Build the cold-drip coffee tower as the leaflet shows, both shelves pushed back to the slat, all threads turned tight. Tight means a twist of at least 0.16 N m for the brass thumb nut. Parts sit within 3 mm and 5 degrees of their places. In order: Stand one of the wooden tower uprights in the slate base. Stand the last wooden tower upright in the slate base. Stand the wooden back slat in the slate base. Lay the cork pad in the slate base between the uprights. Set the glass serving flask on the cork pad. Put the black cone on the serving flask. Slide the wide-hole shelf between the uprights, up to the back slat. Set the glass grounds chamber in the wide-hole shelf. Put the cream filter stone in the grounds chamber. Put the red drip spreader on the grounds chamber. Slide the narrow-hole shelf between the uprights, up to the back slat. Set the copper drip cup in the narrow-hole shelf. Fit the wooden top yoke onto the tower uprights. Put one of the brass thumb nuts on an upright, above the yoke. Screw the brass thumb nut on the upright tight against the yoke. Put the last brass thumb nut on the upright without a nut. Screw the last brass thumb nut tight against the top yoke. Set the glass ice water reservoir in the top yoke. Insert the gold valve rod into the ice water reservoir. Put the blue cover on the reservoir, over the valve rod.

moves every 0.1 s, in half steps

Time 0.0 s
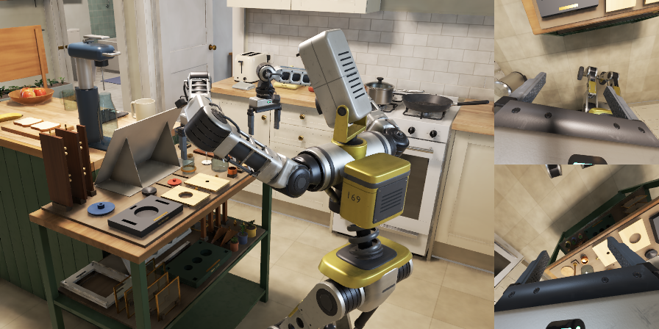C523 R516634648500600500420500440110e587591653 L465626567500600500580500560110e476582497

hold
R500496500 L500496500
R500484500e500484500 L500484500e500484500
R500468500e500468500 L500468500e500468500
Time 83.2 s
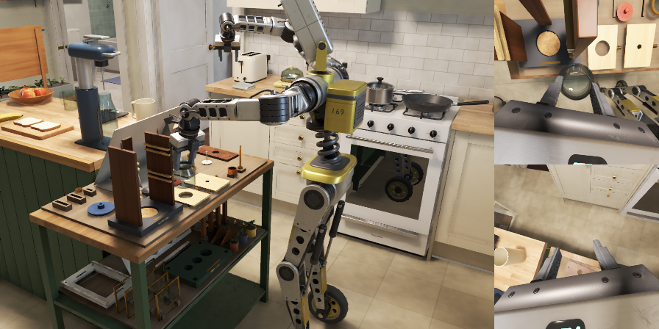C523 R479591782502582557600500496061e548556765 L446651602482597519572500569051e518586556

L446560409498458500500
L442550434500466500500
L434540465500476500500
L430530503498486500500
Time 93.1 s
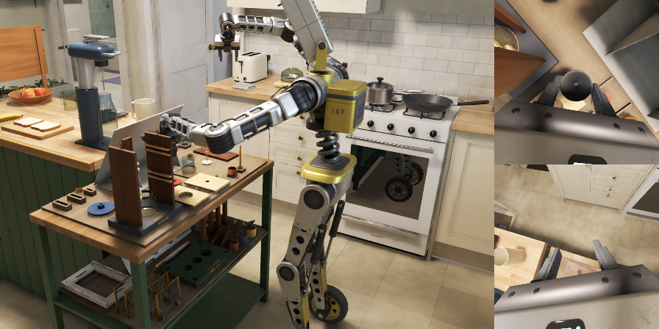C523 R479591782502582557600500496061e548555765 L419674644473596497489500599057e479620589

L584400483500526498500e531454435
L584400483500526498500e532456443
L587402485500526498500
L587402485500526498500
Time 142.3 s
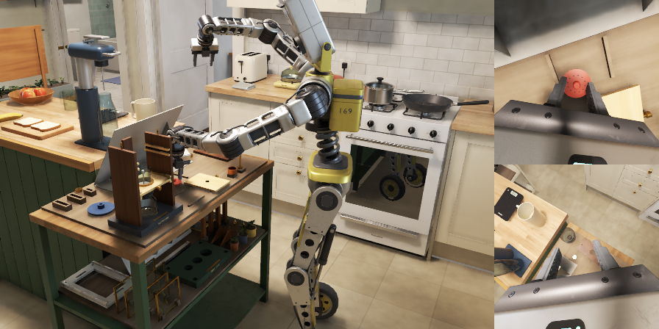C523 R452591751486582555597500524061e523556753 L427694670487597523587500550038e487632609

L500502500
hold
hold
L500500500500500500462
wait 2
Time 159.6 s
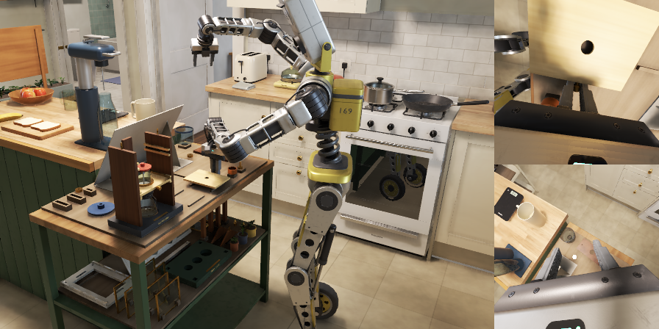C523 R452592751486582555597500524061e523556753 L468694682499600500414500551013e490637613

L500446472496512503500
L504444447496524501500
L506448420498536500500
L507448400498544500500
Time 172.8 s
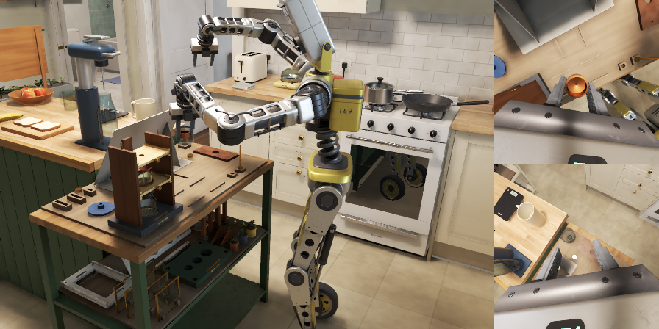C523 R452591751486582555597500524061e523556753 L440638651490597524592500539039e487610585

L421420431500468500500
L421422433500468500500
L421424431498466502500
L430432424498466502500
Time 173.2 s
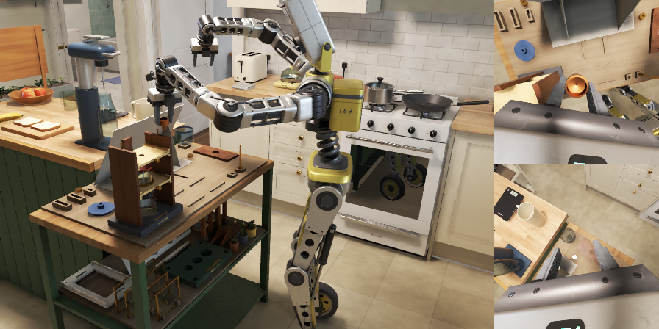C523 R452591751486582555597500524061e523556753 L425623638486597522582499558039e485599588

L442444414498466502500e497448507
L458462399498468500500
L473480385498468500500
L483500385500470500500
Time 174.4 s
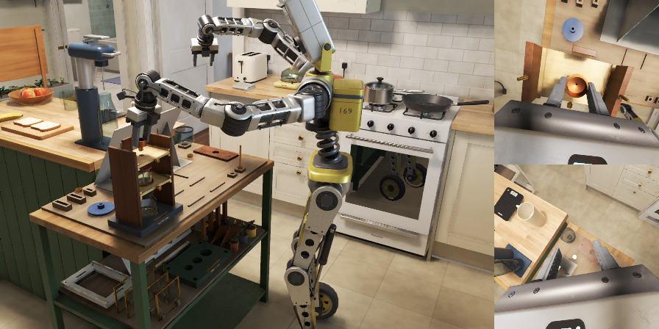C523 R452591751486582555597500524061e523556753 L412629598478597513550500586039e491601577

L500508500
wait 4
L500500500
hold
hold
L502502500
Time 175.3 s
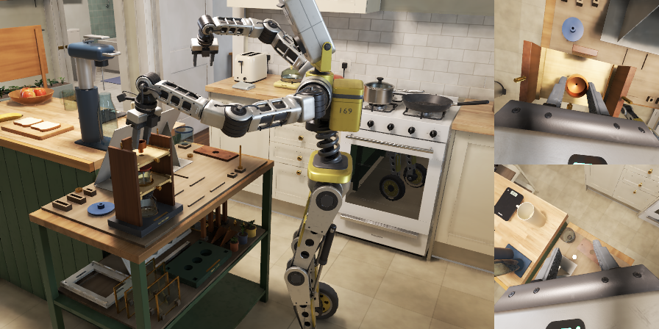C523 R452591751486582555597500524061e523556753 L412630598478597513550500586039e491601577

L502506500
L502510498
L502512500
L502512500e505502493
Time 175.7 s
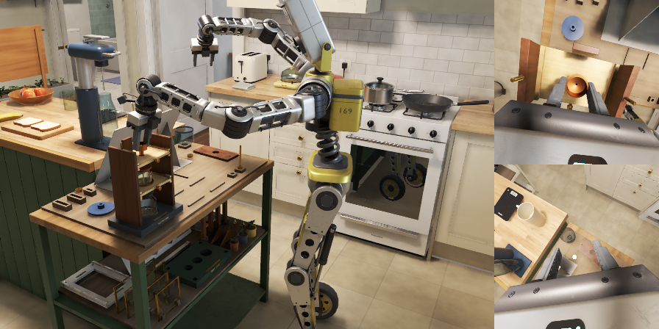C523 R452591751486582555597500524061e523556753 L413632598478597513550500586039e491602576

L500512500e501498496
L500510500
L500510500
L500512500
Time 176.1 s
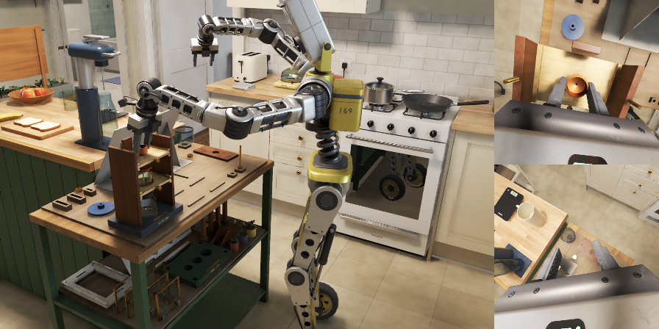C523 R452591751486582555597500524061e523555753 L413635598478597513550500586039e492603575

L500512500
L500512500
L500508500
L500506500
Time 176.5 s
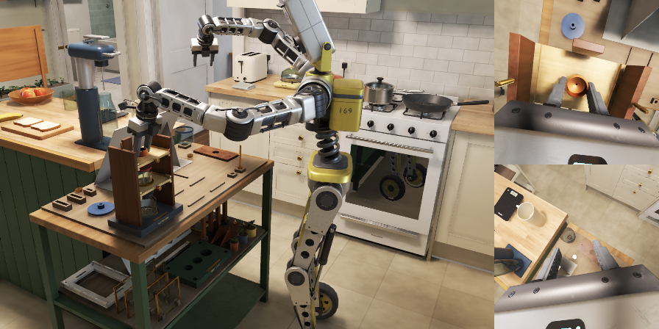C523 R452592751486582555597500524061e523555753 L413637598478597513550500586039e492604575

L500502500
hold
hold
L500502500500500500518
hold
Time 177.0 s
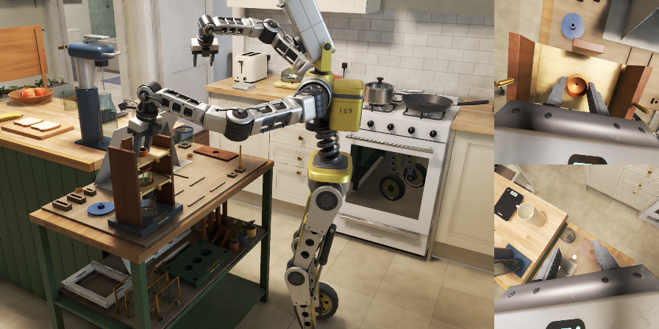C523 R452592751486582555597500524061e523555753 L413637598478597513550500586053e492604575

hold
hold
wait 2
R502516500498496498500 L500492500
R504536501494492499500 L500478500
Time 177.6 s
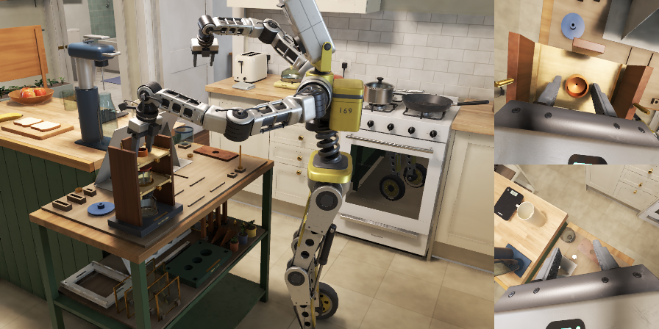C523 R452593751486582555597500525061e523556754 L413637598478597513550500586057e492604575

R507568503487484496500 L500454500
R511594504481478495500 L504434499
R515616504476472491500 L521424489502504500500
R517628504476470489510 L541424476502510502500
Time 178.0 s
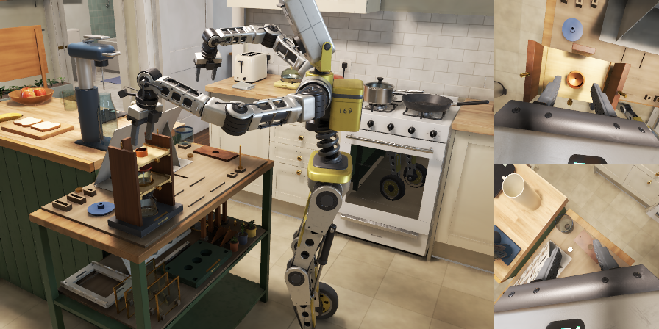C523 R454611751482589542592500539061e526563766 L414625597478597513551500586057e492599575

R517634504476468487500 L570438457505518505500
R519634503476468485518 L593456446505524507500
R519632503478468485500e510560541 L600472440505524505500e586502416
R519630505480468485513 L595480447505524503504
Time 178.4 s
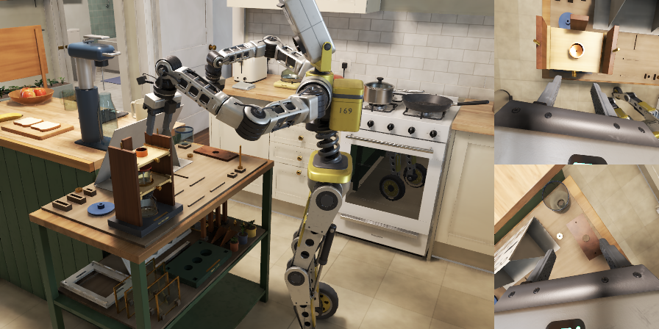C523 R458640752484596522580500560083e528576777 L432614587475595520564500577057e505598560

R521632505479468483500 L571488461505518503500
R521632505481468481513 L545494475504512501500
R519626505483472482500 L521498489502506500500
R517618506485476484500
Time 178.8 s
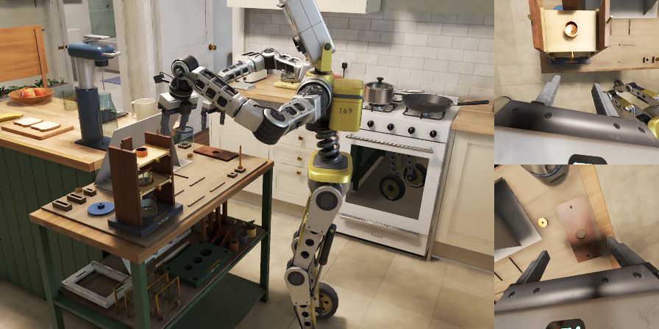C523 R461664753493599507566500575109e527591781 L442612581476594524570500571061e516598553

R513598504490482489500
R509576503495488493500
R504548501
R500528500
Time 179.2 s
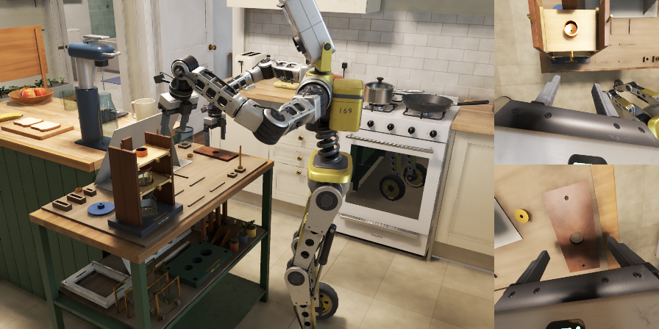C523 R464685754500600500557500582109e525600779 L443612581476594524571500571061e516598553

hold
R500504500
hold
hold
hold
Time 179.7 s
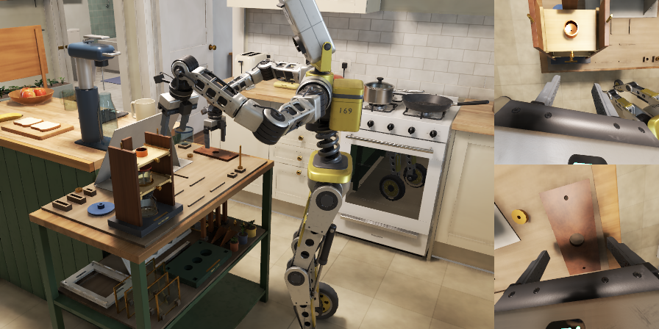C523 R464686754500600500557500582109e525601779 L443612581476594524571500571061e516598553

R500506500
R500514500
R500528500498498500500e495510495
R500540502e495514493
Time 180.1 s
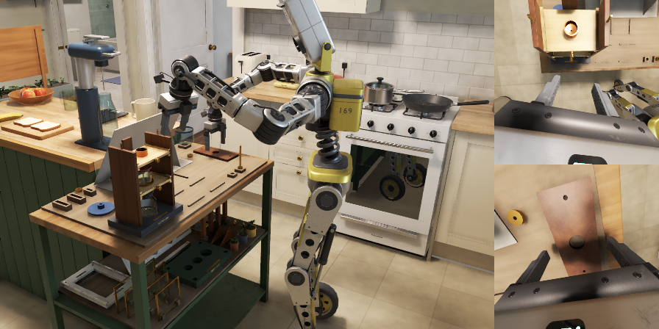C523 R464690754500600500556500583109e524602778 L443612581476594524571500571061e516598553

R500544500500500500500
R500540500
R500526500
R500514500
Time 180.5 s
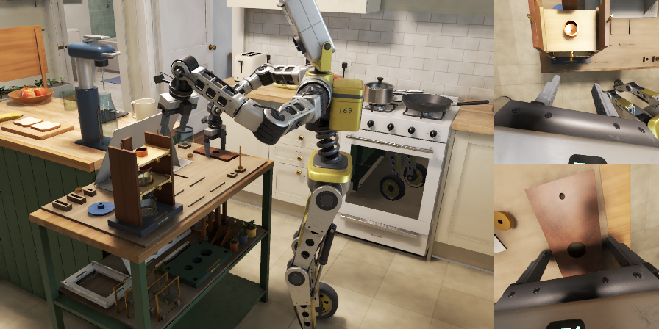C523 R464697754500600500557500582109e523606776 L442612581476594524571500571061e516598553

R500506500
hold
hold
hold
R500500500500500500460
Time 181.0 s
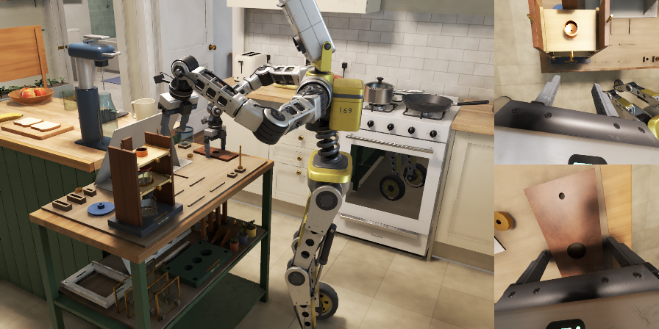C523 R464698754500600500557500582109e523607776 L443612581476594524571500571061e516598553

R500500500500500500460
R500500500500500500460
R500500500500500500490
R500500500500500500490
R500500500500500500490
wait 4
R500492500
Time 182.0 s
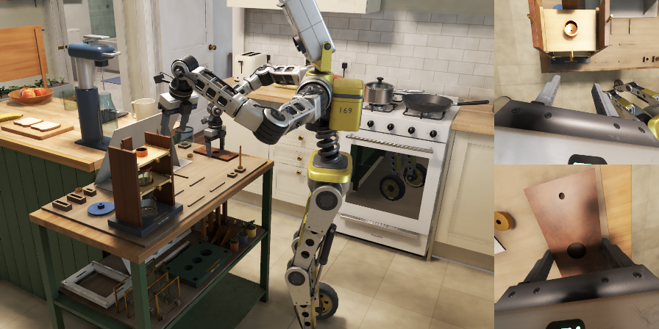C523 R464698754500600500557500582089e523607776 L443612581476594524571500571061e516598553

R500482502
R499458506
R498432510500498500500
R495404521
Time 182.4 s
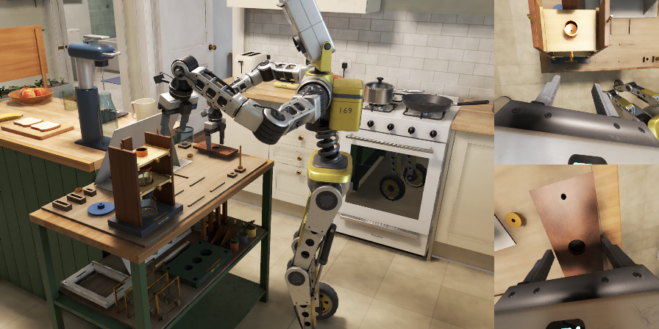C523 R464687756500600500556500583090e524602779 L443612581476594524571500571061e516598553

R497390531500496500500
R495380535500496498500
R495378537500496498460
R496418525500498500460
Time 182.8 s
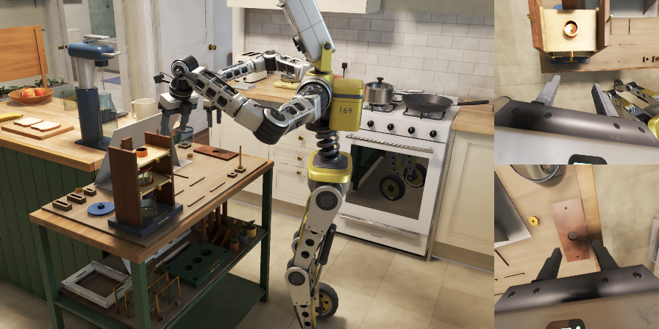C523 R463662763499600500554500584044e530592783 L443612581476594524571500571061e516598553

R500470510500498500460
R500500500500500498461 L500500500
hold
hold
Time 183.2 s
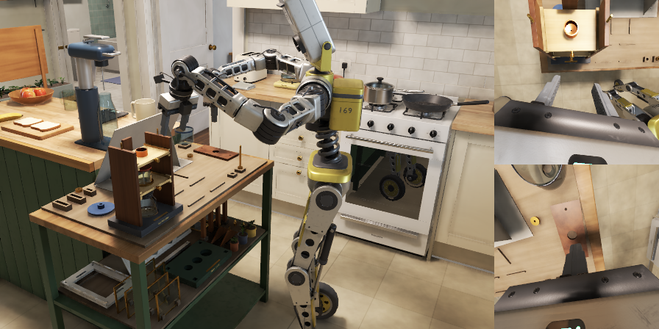C523 R463661764500600500554500584000e530590783 L443612581476594524571500571061e516598553

hold
R501514494
R502534486500502500500
R504564475
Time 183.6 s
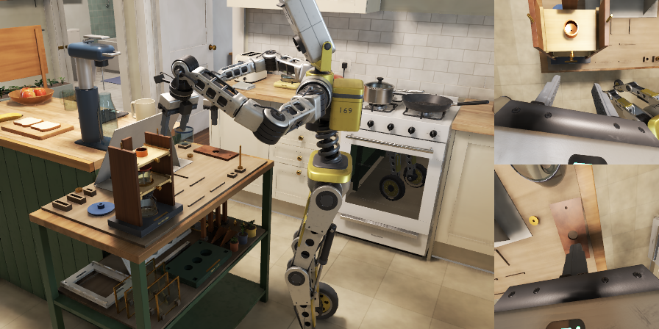C523 R463664762500600500554500584000e530592783 L443612581476594524571500571061e516598553

R505586469500504500500
R506590471
R505580479500502500540
R502556490500500500540
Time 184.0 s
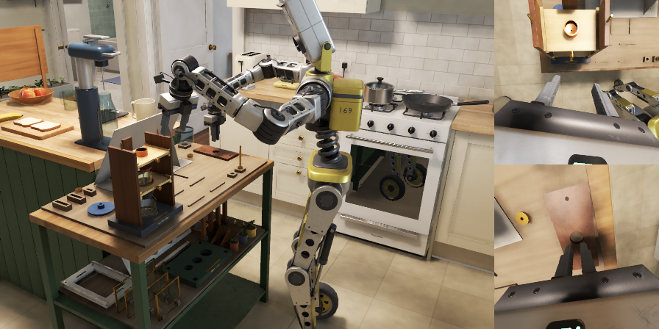C523 R464682756500600500556500583015e526600780 L443612581476594524571500571061e516598553

R500530498500500502540
R500512500500500502540
R500504500500500500540
R500500500500500500529
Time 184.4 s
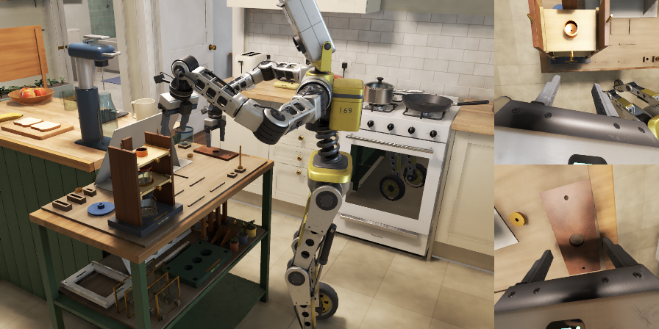C523 R464686756500600500556500583095e526602780 L443612581476594524571500571061e516598553

hold
hold
hold
R500506500
R500514500
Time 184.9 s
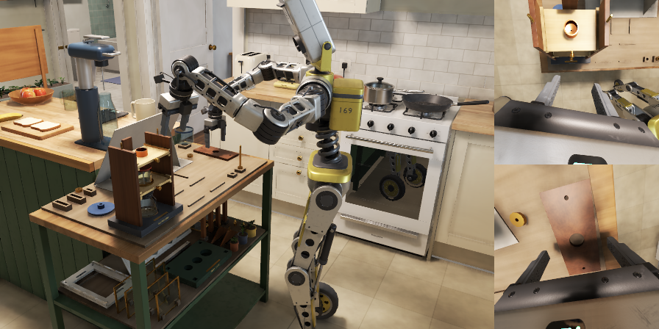C523 R464687756500600500556500583110e526602780 L443612581476594524571500571061e516598553

R500530500
R500540500
R500544502500502500500
R500538500
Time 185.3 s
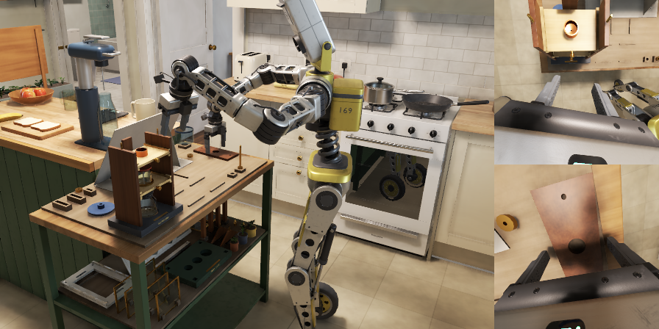C523 R464695756500600500557500582110e524606778 L443612581476594524571500571061e516598553

R500526500
R500514500
hold
R500502500
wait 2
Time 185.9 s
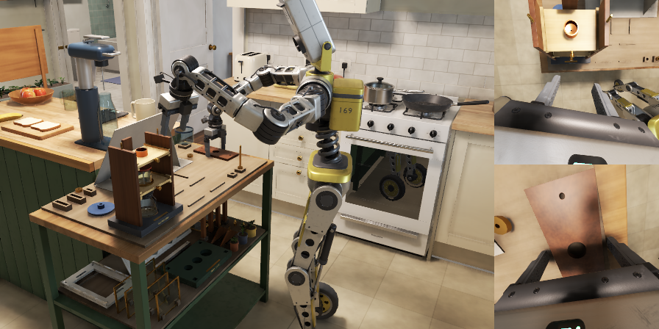C523 R464698756500600500556500583110e524608777 L443612581476594524571500571061e516598553

R500500500500500500460
R500500500500500500460
R500500500500500500460
R500500500500500500490
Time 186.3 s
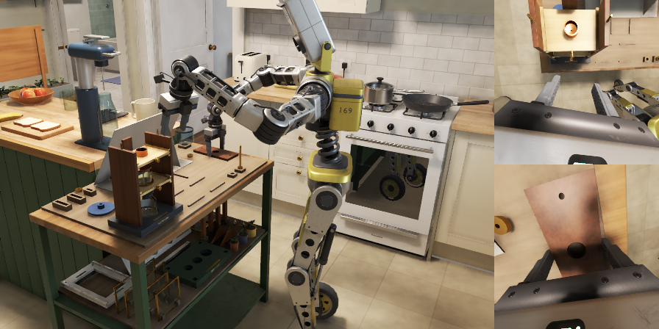C523 R464698756500600500556500583089e524608777 L443612581476594524571500571061e516598553

R500500500500500500490
R500500500500500500490
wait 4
R500494500
R500482500
R500458502
R500436502500498500500e508460513
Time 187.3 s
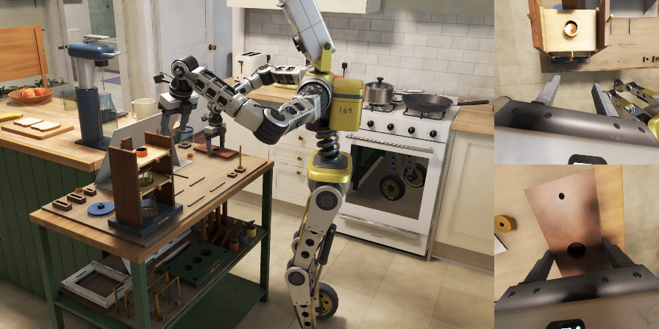C523 R464694756500600500556500583089e525606778 L443612581476594524571500571061e516598553

R501410504
R503390506500496498500
R503376506500496498500
R503374508500496500500
